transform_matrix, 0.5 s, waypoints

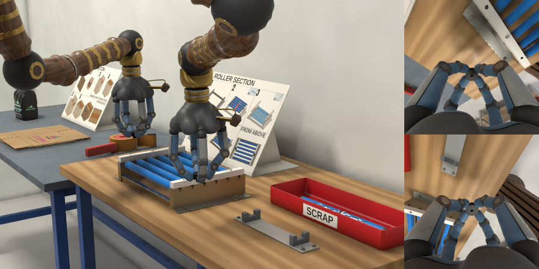R 492 -119 126, 1 0 -100, -92 39 -1, 25, tips 0 -21 178, 23 -1 178, 1 23 178, -22 0 178. L 591 433 116, 1 0 -100, 0 -100 0, 24, tips 0 23 178, 22 0 178, 0 -21 178, -22 0 178. Base. Camera -309 -1430 582, 51 83 -23, 85 -53 -2
right matrix: -0.390 -0.921 0.007 0.492 -0.921 0.390 -0.002 -0.119 0.000 -0.007 -1.000 0.126; gripper: 0.025; thumb: 0.000 -0.021 0.178; index: 0.023 -0.001 0.178; middle: 0.001 0.023 0.178; ring: -0.022 0.000 0.178
left matrix: 1.000 0.002 0.007 0.591 0.002 -1.000 0.000 0.433 0.007 0.000 -1.000 0.116; gripper: 0.024; thumb: 0.000 0.023 0.178; index: 0.022 0.000 0.178; middle: 0.000 -0.021 0.178; ring: -0.022 0.000 0.178
base: 0.000 0.000 0.000

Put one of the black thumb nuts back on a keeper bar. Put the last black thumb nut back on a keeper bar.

right matrix: 0.321 -0.947 0.003 0.555 -0.947 -0.321 -0.003 -0.044 0.004 -0.002 -1.000 0.143; gripper: 0.010; thumb: 0.000 -0.013 0.174; index: 0.010 0.000 0.172; middle: -0.001 0.010 0.171; ring: -0.011 -0.001 0.172
left matrix: 0.696 0.718 0.001 0.592 0.718 -0.696 0.003 0.358 0.003 -0.001 -1.000 0.144; gripper: 0.010; thumb: 0.000 0.015 0.174; index: 0.009 0.000 0.171; middle: 0.000 -0.008 0.171; ring: -0.010 0.000 0.171
